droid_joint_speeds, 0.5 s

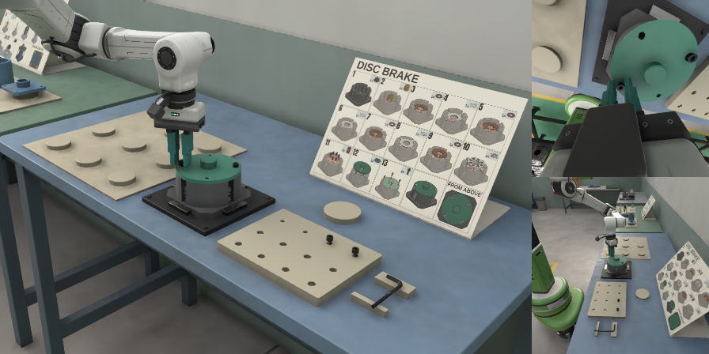R joints -50 59 105 123 -57 -95 -106, 608 -112 99, 0 0 -100, 51 -86 0, 18. Torso joints 565. Base. Camera -156 -1061 641, 66 61 -43, 69 -73 3

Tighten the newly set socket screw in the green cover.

[-0.18, -0.41, -0.18, 0.03, 0.27, -0.36, -1.41, 0.81, 0.004, 0.000, 0.000, 0.000]
